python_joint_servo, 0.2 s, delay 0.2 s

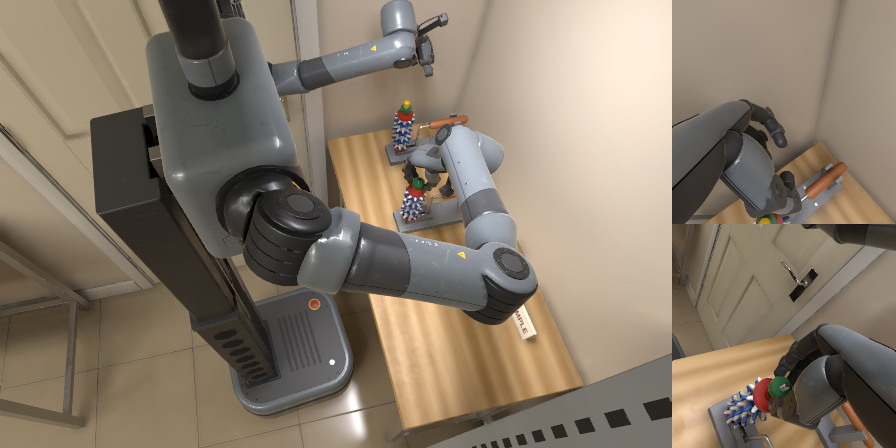R joints 64 39 -82 99 103 -49 -59, 438 47 216, 0 3 -100, -46 89 2, 22, tips 16 27 123, 25 66 125, 6 66 124, -13 40 61. L joints 6 26 -10 114 3 -90 99, 566 313 300, 35 -35 -87, -33 -91 23, 17, tips 17 -23 108, 26 -69 109, 6 -44 75, -13 -40 66. Torso joints 932. Base. Camera 72 -495 1129, 13 47 -87, 95 -30 -2
right.servo_j([1.118, 0.675, -1.430, 1.732, 1.796, -0.863, -1.025])
right.gripper.move(0.022)
right.move_thumb(0.016, 0.027, 0.123)
right.move_index(0.025, 0.066, 0.125)
right.move_middle(0.006, 0.066, 0.124)
right.move_ring(-0.013, 0.040, 0.061)
left.servo_j([0.099, 0.447, -0.176, 1.984, 0.050, -1.564, 1.722])
left.gripper.move(0.017)
left.move_thumb(0.017, -0.023, 0.108)
left.move_index(0.026, -0.069, 0.109)
left.move_middle(0.006, -0.044, 0.075)
left.move_ring(-0.013, -0.040, 0.066)
torso.move(0.932)
base.move(0.000, 0.000, 0.000)

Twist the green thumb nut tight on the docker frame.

right.servo_j([1.021, 0.820, -1.529, 1.984, 1.067, -0.570, 0.028])
right.gripper.move(0.008)
right.move_thumb(0.018, 0.040, 0.120)
right.move_index(0.024, 0.058, 0.123)
right.move_middle(0.006, 0.059, 0.122)
right.move_ring(-0.013, 0.041, 0.058)
left.servo_j([0.099, 0.446, -0.179, 1.987, 0.046, -1.568, 1.724])
left.move_index(0.027, -0.069, 0.109)
